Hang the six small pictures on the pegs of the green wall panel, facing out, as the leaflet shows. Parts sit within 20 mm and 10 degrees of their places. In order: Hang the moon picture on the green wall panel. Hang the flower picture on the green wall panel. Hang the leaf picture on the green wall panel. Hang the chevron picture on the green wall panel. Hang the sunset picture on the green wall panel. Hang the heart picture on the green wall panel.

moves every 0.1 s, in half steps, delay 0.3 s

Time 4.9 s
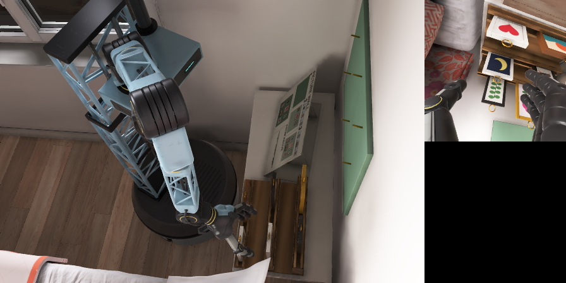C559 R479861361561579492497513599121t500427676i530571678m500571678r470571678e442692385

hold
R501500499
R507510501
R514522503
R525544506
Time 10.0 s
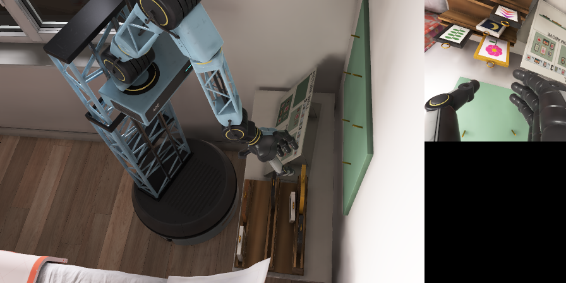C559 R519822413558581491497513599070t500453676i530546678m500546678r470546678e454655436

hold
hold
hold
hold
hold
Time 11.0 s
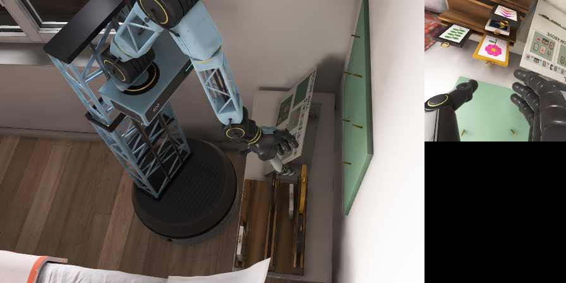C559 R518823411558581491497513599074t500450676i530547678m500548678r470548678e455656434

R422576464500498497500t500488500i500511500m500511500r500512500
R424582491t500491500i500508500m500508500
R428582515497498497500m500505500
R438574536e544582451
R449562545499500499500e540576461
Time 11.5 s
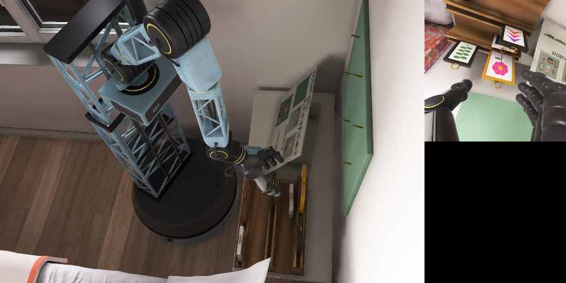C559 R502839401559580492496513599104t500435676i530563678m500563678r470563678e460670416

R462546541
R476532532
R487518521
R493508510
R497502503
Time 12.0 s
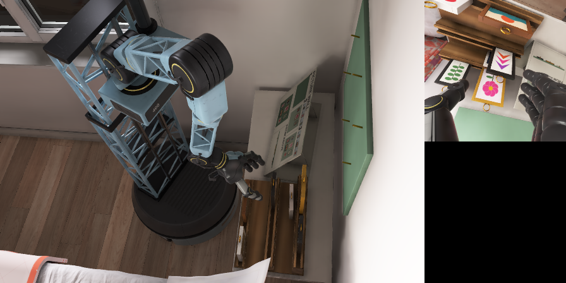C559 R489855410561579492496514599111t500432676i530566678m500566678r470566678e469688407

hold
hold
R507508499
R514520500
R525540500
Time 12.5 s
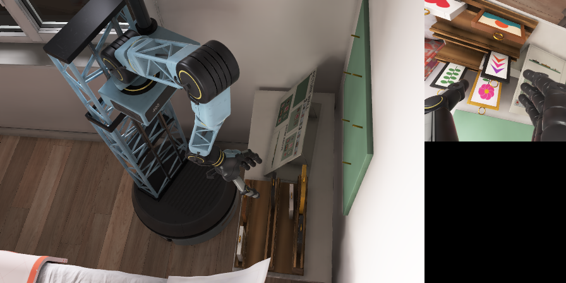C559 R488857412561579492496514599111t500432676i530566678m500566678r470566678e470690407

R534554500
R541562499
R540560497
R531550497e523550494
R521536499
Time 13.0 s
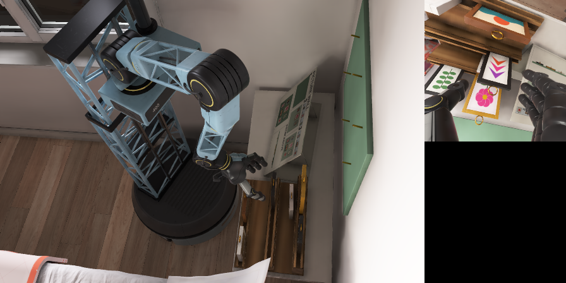C559 R495867412561579492496513599111t500432676i530566678m500566678r470566678e478701406

R514526497
R513520499
R510514499
R504508499
hold
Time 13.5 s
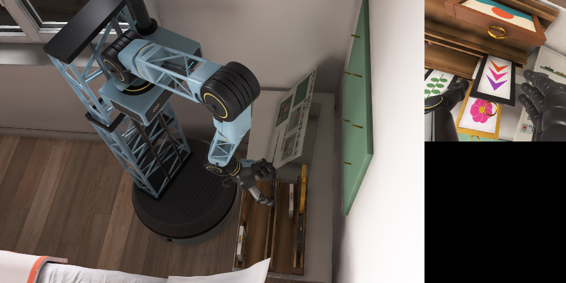C559 R501877411561579492496513599111t500432676i530566678m500566678r470566678e482710405

hold
hold
R501498499t500507500i500497500m500496500r500497500
R503498497t500511500i500494500m500493500r500494500
R504498499t500513500i500491500m500490500r500491500
Rt500508500i500489500m500489500r500490500
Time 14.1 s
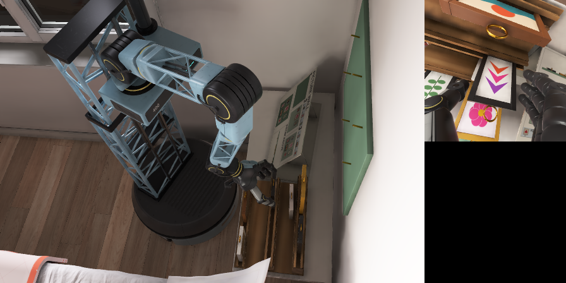C559 R502878411561579492496513599109t500433676i530566678m500565678r470565678e483711406

Rt500493500i500489500m500489500r500489500
Ri500489500m500489500r500501500
Ri500489500m500489500
Rt500506500i500499500m500499500r500498500
Rt500520499i500496499m500496499r500489499
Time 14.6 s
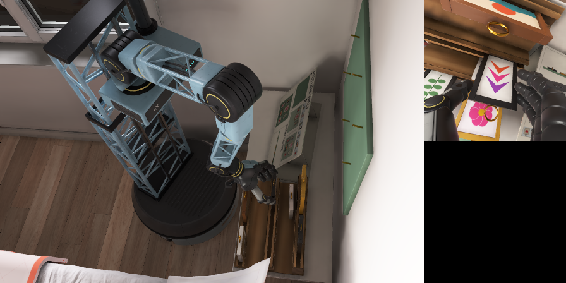C559 R502878411561579492496514599090t500436676i530550678m500549678r470556678e483710406

Rt500530498i500491499m500491499r500483499
Rt500499500i500497500m500497500r500501500
R499500499t500504500i500499500r500494500
R499496493t500514499i500497500m500494500r500488500
R499494484t500525497i500491499m500491499r500483499
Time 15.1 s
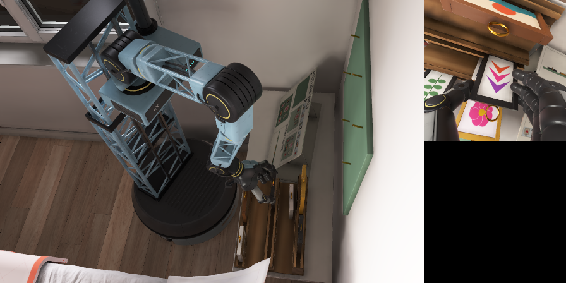C559 R502878411561579492496514599075t500444676i530541678m500543677r470559678e483710406

R496494470t500526497i500490499m500489499r500481499
R493496456t500526496i500491498m500487498r500477498
R492498443i500494499m500485498r500473498
R490500439
R492500438r500472498e465498467
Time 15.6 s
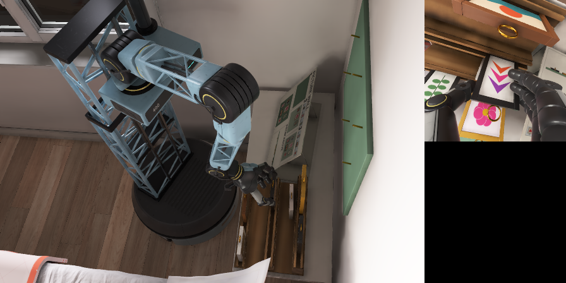C559 R501877405560579492495513599070t500448676i530532676m500542678r470561678e480709403

R490498436
R492498435
R492498435
R492500435
R492498435
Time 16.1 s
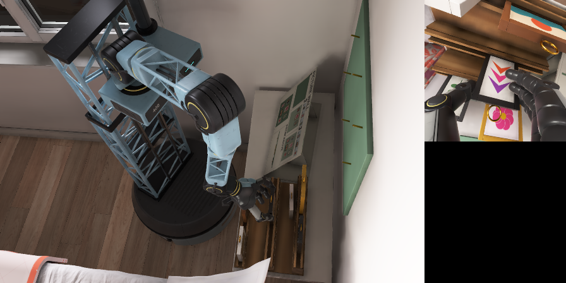C559 R498877389560580493495513599068t500448676i530528676m500540677r470561678e471707395

R492498438
R493498445
R496500456
R496502470
R499504482
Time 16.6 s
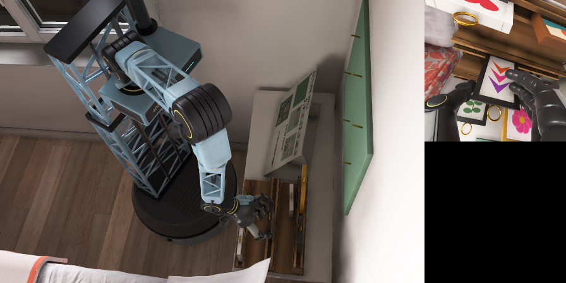C559 R496877373560580493495513599068t500448676i530528676m500540677r470561678e463707389

R500504492
hold
R501502499
hold
hold
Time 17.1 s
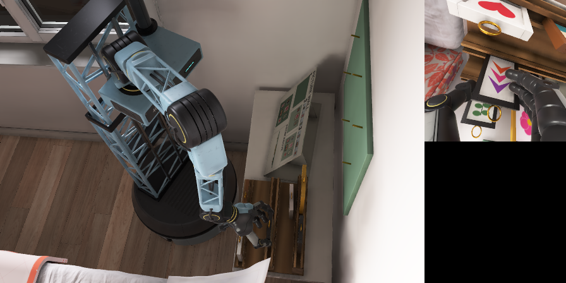C559 R495878369560580493495513599068t500448676i530528676m500540677r470561678e461708387

Rt500518498m500491499r500479500
R500504500t500506500m500497500r500493500
Rt500499500m500501500r500501500
Ri500501500
R501504501499502499500t500499500i500502500m500501500
Rt500499500m500501500r500499500
Rt500497500i500504500m500504500r500502500
Rt500493500i500510501m500510500r500506500
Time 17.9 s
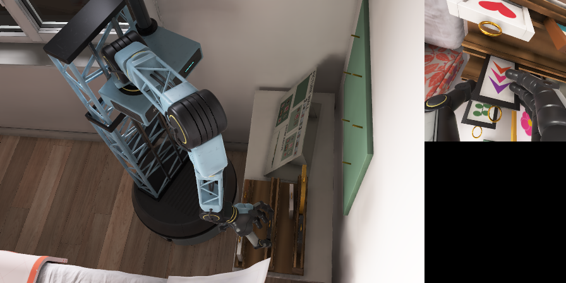C559 R495878369561579492496513599070t500447676i530529676m500541677r470564678e461709387

Rt500489500i500517502m500516501r500510501
Rt500489500i500522502m500517501r500510500
Rt500489500i500524501m500515500r500509500
Rt500489500i500522500m500513500r500509500
Rt500491500i500516500m500510500r500508500
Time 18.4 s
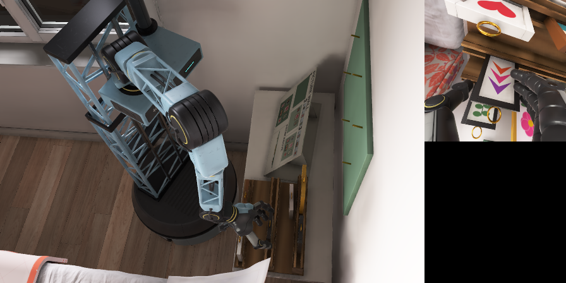C559 R495878369561579491496514599096t500437676i530547678m500556678r470574678e462709387

Rt500495500r500504500
Rt500499500r500500499
Rr500498500
Rr500498500
Rr500498500
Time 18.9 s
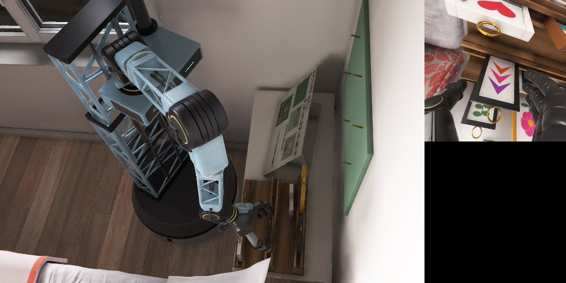C559 R495878369561579491496514599119t500427676i530570679m500570679r470583678e462709387

R499498499r500497500
R496488501r500497500
R492476503r500497500
R486460503e479460504
R482444504501500501500r500498500
R480424511501498507500r500498500
R483414525501498513500r500497500
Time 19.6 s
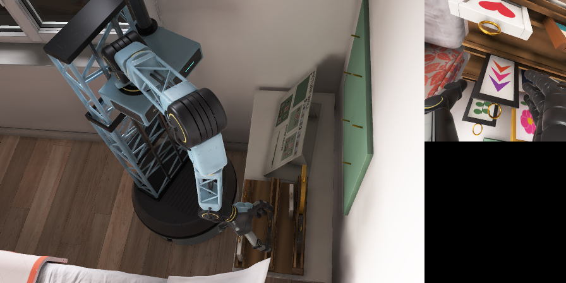C559 R494875369561579491496514599120t500427676i530570679m500570679r470577678e460705388

R508428554501498518500r500497500
R531452579503498523500r500497500
R549474595504498524500r500497500
R555486598504498527500
R558498595503498525500
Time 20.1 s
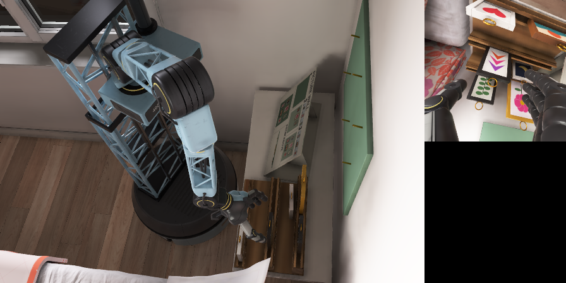C559 R492857377553585493494512599120t500427676i530570679m500570679r470574678e460683403

R559512588504498524500
R556546565504498521500
R548574537503498517500
R537586514501498510500
R527578504
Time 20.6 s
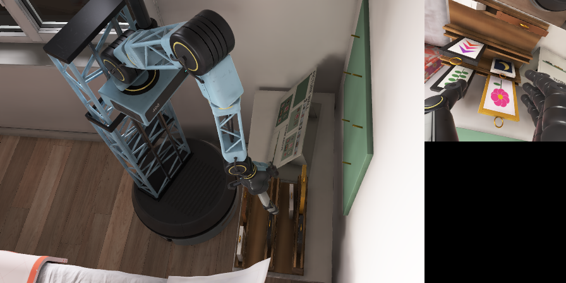C559 R506857401534594496490507599120t500427676i530570679m500570679r470572678e474679421

R516558499
R511538497
R507522499
R503512500
hold
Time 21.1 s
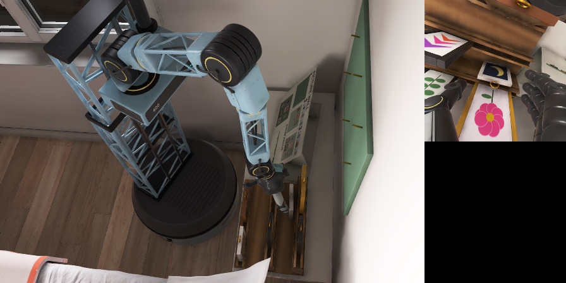C559 R514875403528596498489505599120t500427676i530570679m500570679r470571678e486696421

hold
hold
R503512500500500503500
R508526500
R513544501501500504500
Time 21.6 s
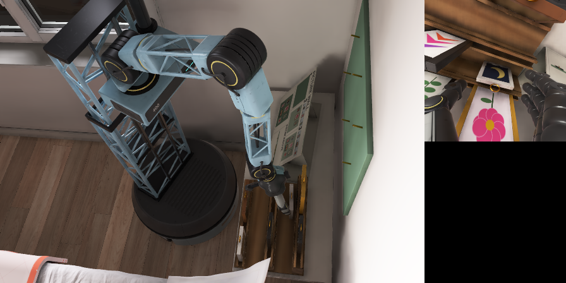C559 R514878403528596498489506599120t500427676i530570679m500570679r470571678e487697421

R514552500503500506500
R511546500
R508534500
R507524501e510524499
R506522503
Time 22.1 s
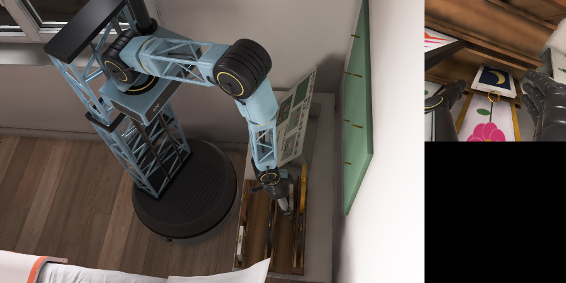C559 R517888403524597499489504599120t500427676i530570679m500570679r470571678e490707418

R504516499
R503508500
hold
hold
hold
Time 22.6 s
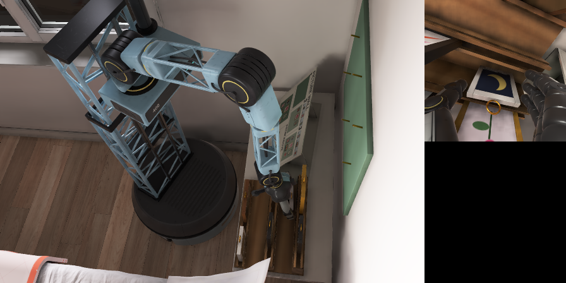C559 R519893404524597499489504599120t500427676i530570679m500570679r470571678e492712418

R500502500t500501500r500498500
R501502501t500505500i500496500m500496500r500494500
Rt500508499i500493499m500493499r500491500
Rt500510499i500490499m500490499r500490500
R499500501t500509500i500489500m500489500r500489500
Rt500495500i500489500m500489500r500497500
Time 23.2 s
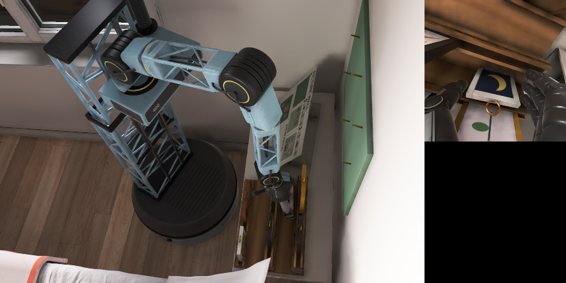C559 R519894404524597499489504599115t500429676i530568678m500568678r470568678e493712418

Ri500489500m500489500r500501500
Rt500502500i500499500m500499500r500497500
Rt500517500i500495500m500495500r500489500
Rt500529500i500490500m500490500r500483500
Rt500528498i500487499m500487499r500481499
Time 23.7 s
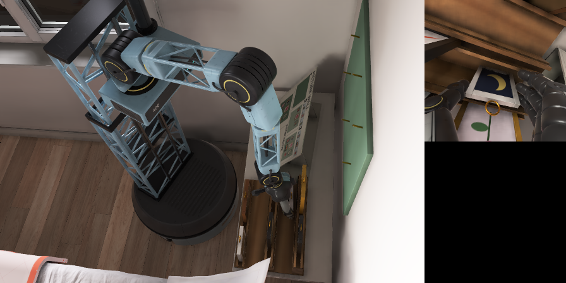C559 R519894404524597499489504599098t500431676i530552678m500552678r470562678e493712418

R500498500t500527498i500489499m500488499r500475499
R496486501i500492499m500491499r500469499
R489470503t500524497i500493499m500494499r500466498
R482450507t500523498
R477434514
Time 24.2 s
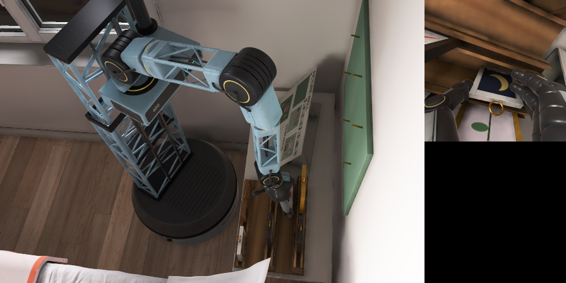C559 R518893404524597499489504599073t500443676i530539677m500539677r470566677e493711418

R476414521r500468499
R474400525t500522498i500501500r500469499
R476392530
R479392532501500501500
R484392535t500521498r500467499
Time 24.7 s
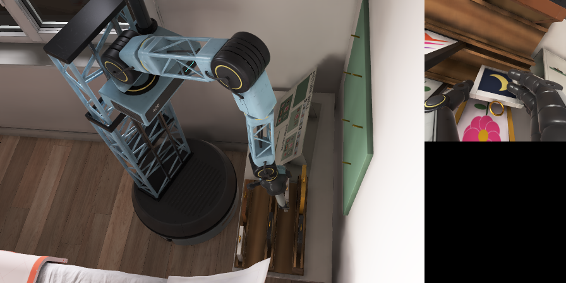C559 R513877408525597499489504599068t500443676i530534676m500535676r470566677e486693423

R487392535501502501500
R489392537
R491392540
R497392542501502501500
R503394545
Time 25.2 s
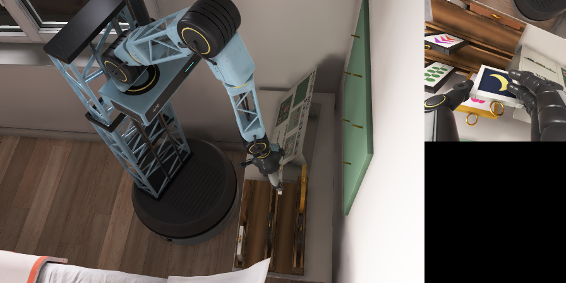C559 R509848416524597498490504599068t500443676i530535676m500535676r470566677e467666430

R511398551e400442504
R520402554e412450511
R529406561
R538410564503502500500
R546416567
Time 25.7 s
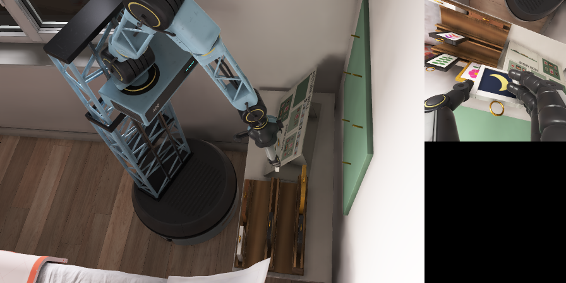C559 R509821428524597498491505599068t500443676i530535676m500535676r470566677e442648435

R552422570
R555426570501500501500
R556426571501502501500
R556426571
R555426572
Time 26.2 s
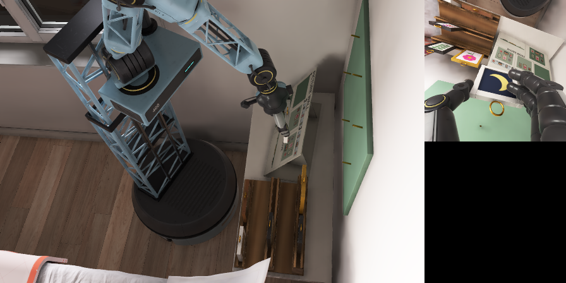C559 R520799445524597498492504600068t500443676i530535676m500535676r470566677e432641445

R556426571503500500500
R556426571
R558428567
R561432567
R562440557500502500500
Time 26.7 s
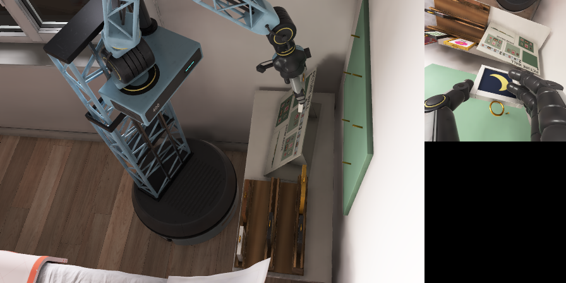C559 R534779464523597498493504600068t500443676i530535676m500535676r470566677e431638453

R561450544
R552466527
R538482513r500466498
R523492503
R514496500
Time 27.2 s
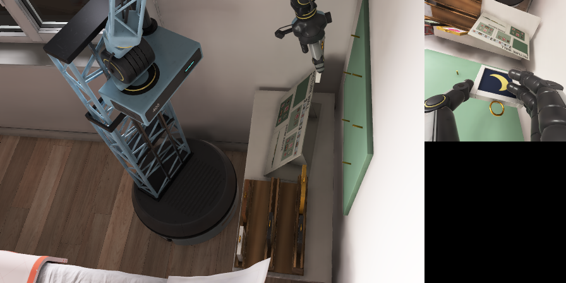C559 R550764478522597498494504600068t500443676i530535676m500535676r470566677e438640456

hold
hold
hold
R510492496
R521484493501498499500
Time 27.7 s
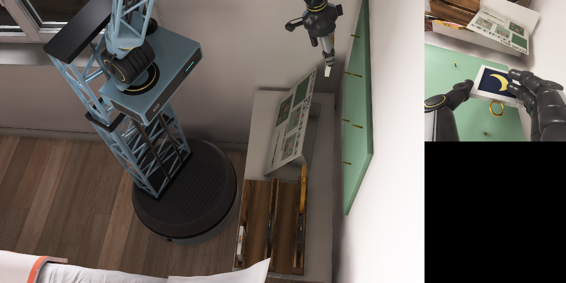C559 R555762479523597498494504600068t500443676i530535676m500535676r470566677e441641455

R537476489
R545474486
R544478487
R535490493500498500500
R528496494
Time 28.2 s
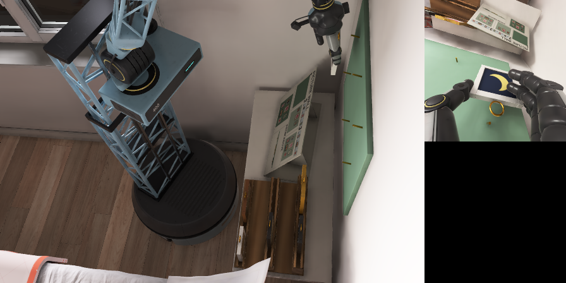C559 R562758477523597499493503600068t500443676i530535676m500535676r470566677e444643453

R524500496
R520508497
R516512499
R508512497
R504506499
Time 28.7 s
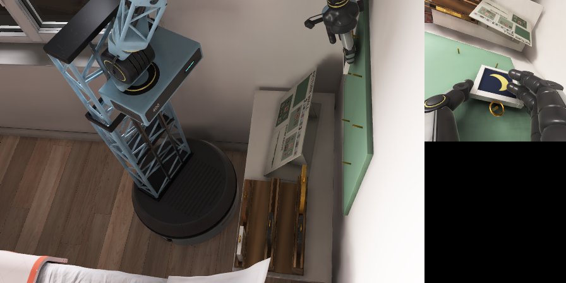C559 R569757476523597499492503600068t500443676i530535676m500535676r470566677e450647450

R501502499
hold
hold
hold
R500500500t500511500r500483501
R500502500t500501500r500500501
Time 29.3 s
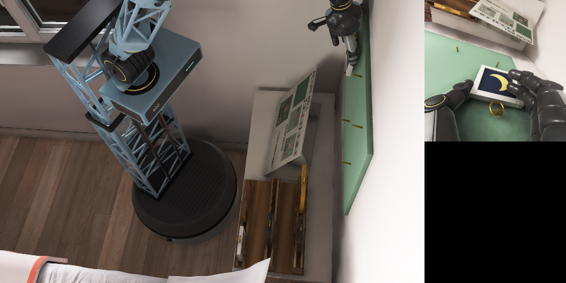C559 R571759475523597499492503600068t500443676i530535676m500535676r470566677e452648450

Rt500499500i500501500m500501500r500501500
R500500500t500499500
Rt500499500i500502500m500502500r500499500
Rt500499500i500502500m500502500r500499500
Rt500495500i500506500m500506500r500503500
Rt500491500i500513501m500513501r500507500
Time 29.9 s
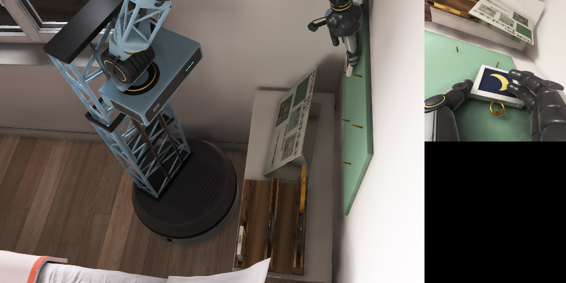C559 R571759475523597499492503600071t500441676i530536676m500536676r470569677e452648450

Rt500488500i500520502m500520502r500510501
Rt500488500i500523501m500523501r500510500
Rt500490499i500522500m500522500r500509500
Rt500483499i500518500m500518500r500507501
R499500499t500482498i500514500m500514500
R493500499t500480497i500512500m500512500r500505500
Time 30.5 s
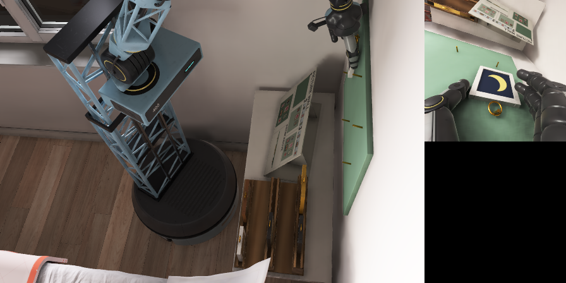C559 R571759475523597499492503600106t500430676i530560678m500560678r470581678e452648450

R483500500t500486498m500508500
R467500504t500491498
R450498507t500500501r500501500
R434508498t500505501
R419524484t500506502
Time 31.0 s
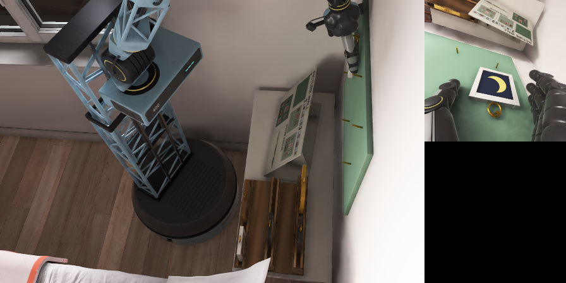C559 R568760476523597499493503600149t500409674i530581678m500581678r470590678e449646451

R418544466501500499500t500505501r500499500
R430558449500502494500t500504501
R444568435499502490500t500503500r500498500
R455572429499502487500r500498500
R459572428499502487500r500497500
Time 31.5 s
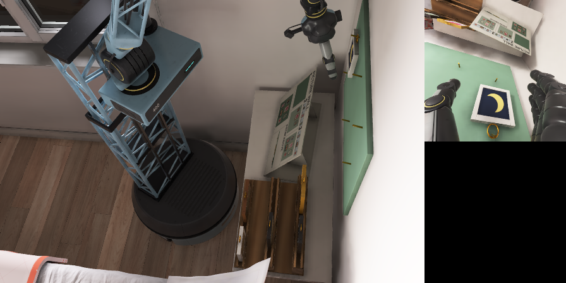C559 R550766472525597499493503600144t500414676i530581678m500582678r470590678e435639453

R461572426497502486500
R464572426497502483500r500498500
R465572428496502482500r500498500
R468564436496502484500r500497500
R475550452497500489500r500497500
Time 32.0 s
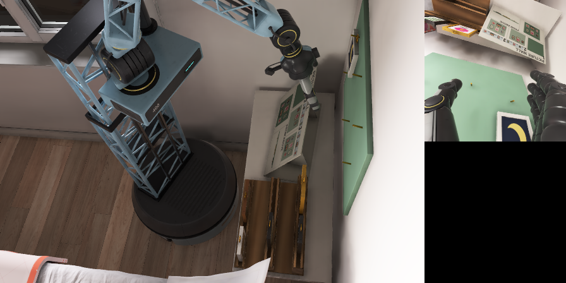C559 R539785453536593497495505600142t500416676i530581678m500582678r470586678e432639450

R480538463497500492500
R482534465497502492500
R480536463497502492500
R475550449497502489500e552520513
R468566431497502486500e567534490
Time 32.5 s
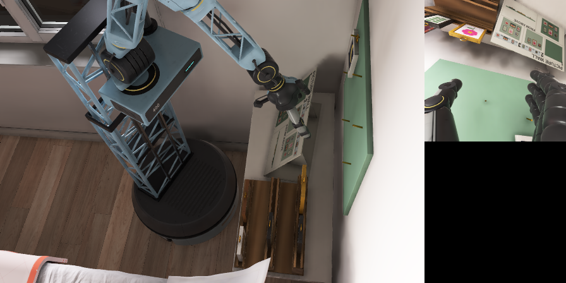C559 R532799440547588495496508600142t500416676i530581678m500582678r470582678e440641454

R464574423496502484500e574546469
R464576426496502484500
R462578428496502487500
R465578431497502492500
R469570440
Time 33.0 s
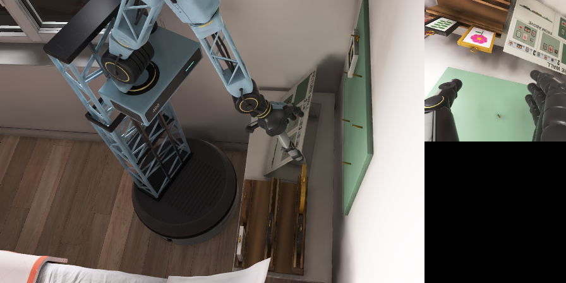C559 R524814425556582493498509600142t500416676i530581678m500582678r470582678e456650449

R473560453500502497500
R479546470
R485534482
R492520491
R496510499
